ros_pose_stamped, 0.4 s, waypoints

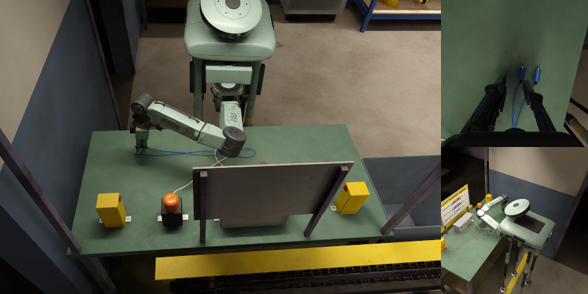R 476 -371 72, 3 -16 -99, -99 -17 0, 32. Base. Camera 1387 -95 1187, -64 5 -77, 1 100 5
pose: {position: {x: 0.4755, y: -0.3707, z: 0.0721}, orientation: {x: 0.761, y: -0.643, z: 0.060, w: 0.051}}
gripper: {position: 0.0321}
base: {forward: 0.0000, left: 0.0000, turn_left: 0.000}

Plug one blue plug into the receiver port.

pose: {position: {x: 0.4610, y: -0.3797, z: 0.0629}, orientation: {x: 0.725, y: -0.687, z: 0.037, w: 0.036}}
base: {forward: -0.0003, left: -0.0003, turn_left: 0.000}
